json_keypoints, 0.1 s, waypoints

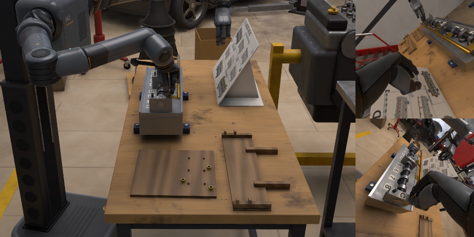R 520 -139 190, 9 5 -99, -2 100 5, 4, tips 17 36 123, 24 55 124, 6 58 124, -14 42 57. L 619 340 235, 1 0 -100, -27 96 0, 20, tips 17 -29 123, 25 -65 125, 6 -65 124, -13 -40 67. Base. Camera 927 -1640 865, -22 87 -45, 97 24 0
{"right": {"points": [509.6, -145.4, 309.8, 520.4, -150.8, 189.8, 519.9, -127.0, 191.1], "thumb": [16.6, 36.2, 123.1], "index": [24.3, 55.4, 123.7], "middle": [5.6, 57.8, 123.8], "ring": [-13.5, 42.5, 56.5]}, "left": {"points": [618.0, 339.9, 355.3, 613.7, 359.5, 235.3, 624.3, 320.9, 235.3], "thumb": [17.0, -28.6, 123.2], "index": [25.2, -65.4, 124.8], "middle": [5.6, -65.0, 124.4], "ring": [-13.1, -40.2, 66.6]}, "base": [0.0, 0.0, 0.000]}

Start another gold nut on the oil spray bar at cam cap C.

{"right": {"points": [507.5, -137.7, 307.3, 514.3, -146.0, 187.4, 525.3, -129.3, 188.5], "thumb": [18.7, 50.0, 118.1], "index": [23.4, 49.9, 121.6], "middle": [5.6, 49.1, 119.9], "ring": [-13.3, 41.7, 56.9]}, "left": {"points": [618.7, 339.7, 355.1, 614.3, 359.6, 235.2, 625.1, 320.6, 235.1], "thumb": [17.1, -28.8, 123.3], "index": [25.1, -64.7, 124.2], "middle": [5.6, -64.4, 124.0], "ring": [-13.3, -40.1, 66.0]}, "base": [0.1, 0.0, 0.001]}
